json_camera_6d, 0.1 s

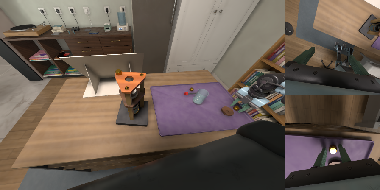R 566 75 570, 0 65 76, 38 70 -60, 38. L -343 43 120, 0 65 76, 97 -20 17, 110. Base. Camera 502, 0 -65 -76
{"right": {"position": [0.566, 0.075, 0.570], "rotation": [0.923, -0.293, 0.249, 0.384, 0.702, -0.599], "gripper": 0.038}, "left": {"position": [-0.343, 0.043, 0.120], "rotation": [-0.259, -0.737, 0.624, 0.966, -0.197, 0.168], "gripper": 0.110}, "base": [0.000, 0.000, 0.000]}

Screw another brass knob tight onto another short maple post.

{"right": {"position": [0.566, 0.075, 0.570], "rotation": [0.923, -0.294, 0.248, 0.385, 0.703, -0.598], "gripper": 0.000}, "left": {"position": [-0.343, 0.043, 0.120], "rotation": [-0.259, -0.737, 0.624, 0.966, -0.197, 0.168], "gripper": 0.110}, "base": [0.000, 0.000, 0.000]}
